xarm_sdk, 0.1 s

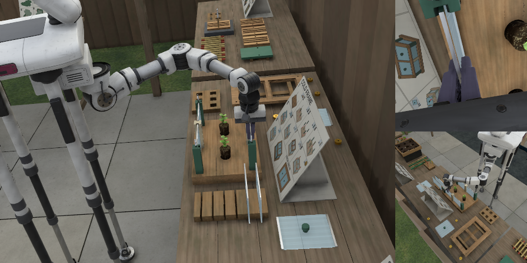R 755 -232 134, -1 1 -100, -96 26 1, 3. Base. Camera 363 -1466 1058, 13 82 -56, 97 -23 -11
arm.set_servo_cartesian([755.3, -231.9, 133.7, 179.4, 0.3, -105.2])
arm.set_gripper_position(25)
base.move(0.0, 0.0, 0.0)

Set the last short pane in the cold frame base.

arm.set_servo_cartesian([755.8, -231.9, 131.7, 179.4, 0.3, -105.2])
arm.set_gripper_position(334)
base.move(0.0, 0.1, 0.0)
